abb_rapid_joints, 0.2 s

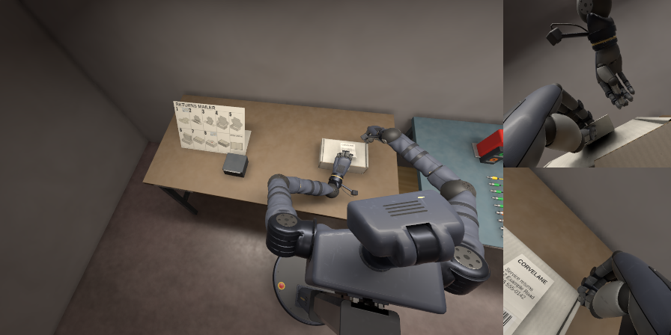R joints 65 26 -76 69 46 -54 39, 695 -130 969, 0 0 -100, 98 17 0, 0, tips 15 43 123, 21 53 126, 5 50 125, -13 51 121, -28 53 109. L joints 49 13 -104 74 118 71 -48, 599 -48 954, 85 -30 -43, -44 5 -90, 0, tips 15 -40 124, 20 -51 125, 3 -50 125, -12 -52 121, -27 -48 109. Torso joints 822. Base. Camera -60 226 2022, 42 18 -89, 21 -97 -10
T_ROB_R: MoveAbsJ [65.5,25.9,-75.9,68.7,46.0,-53.9,39.5], vmax, fine, tool0;
T_ROB_R: g_MoveTo 0.0;
T_ROB_R: Set_thumb [14.9,43.3,123.2];
T_ROB_R: Set_index [21.1,53.2,125.6];
T_ROB_R: Set_middle [4.5,49.7,124.8];
T_ROB_R: Set_ring [-12.7,50.9,121.4];
T_ROB_R: Set_little [-27.7,52.7,109.3];
T_ROB_L: MoveAbsJ [49.3,13.3,-104.4,74.3,117.7,71.2,-47.8], vmax, fine, tool0;
T_ROB_L: g_MoveTo 0.0;
T_ROB_L: Set_thumb [14.6,-40.1,123.8];
T_ROB_L: Set_index [19.7,-51.2,124.8];
T_ROB_L: Set_middle [3.4,-49.7,125.0];
T_ROB_L: Set_ring [-12.4,-51.8,120.7];
T_ROB_L: Set_little [-27.1,-48.1,109.3];
Set_torso [822.1];
Set_base [0.0,0.0,0.0];

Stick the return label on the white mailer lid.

T_ROB_R: Set_thumb [14.1,44.4,122.5];
T_ROB_R: Set_index [20.8,50.9,124.8];
T_ROB_R: Set_middle [4.6,49.4,124.6];
T_ROB_L: MoveAbsJ [49.0,13.0,-104.6,73.4,117.1,71.0,-47.1], vmax, fine, tool0;
T_ROB_L: Set_thumb [14.1,-51.3,119.8];
T_ROB_L: Set_index [19.6,-41.5,120.8];
T_ROB_L: Set_middle [4.4,-43.0,121.3];
T_ROB_L: Set_ring [-12.5,-52.0,120.5];
Set_base [-0.2,0.0,0.0];
